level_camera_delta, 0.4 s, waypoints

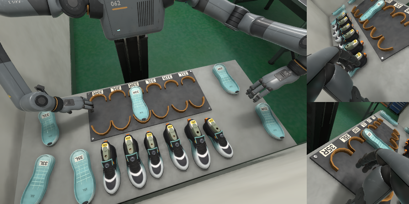R -363 705 354, -11 99 8, 91 7 40, 81, tips 17 -2 124, 28 96 125, 6 96 124, -17 96 121. L 476 561 378, 13 99 4, 92 -14 36, 83, tips 17 3 123, 28 -97 125, 6 -96 124, -17 -97 121. Base. Camera 796, 1 87 49, 100 -1 0

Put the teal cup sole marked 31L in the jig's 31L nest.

R344496455498493506502t500499500i500500500m500501500r500501500 L500500500500500500501t500500500i500500500m500500500r500500500
